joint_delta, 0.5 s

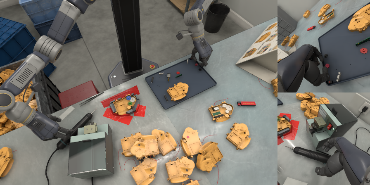R joints 48 68 -36 38 68 -93 -48, 562 -435 83, -23 20 -95, 85 51 -10, 60, tips 15 10 124, 23 84 125, 6 85 125, -10 40 66, -21 39 60. L joints 87 61 -114 128 18 -76 69, 385 270 20, 1 1 -100, -95 -31 -1, 9, tips 18 -30 106, 18 -64 108, 6 -44 74, -10 -41 66, -21 -39 60. Torso joints 489. Base. Camera 883 -178 738, -50 11 -86, 28 96 -4

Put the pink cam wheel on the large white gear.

R500499500499500501499501t500500500i500501500m500500500r500500500l500500500 L508488459475463532514501t500500500i500500500m500500500r500500500l500500500 T501
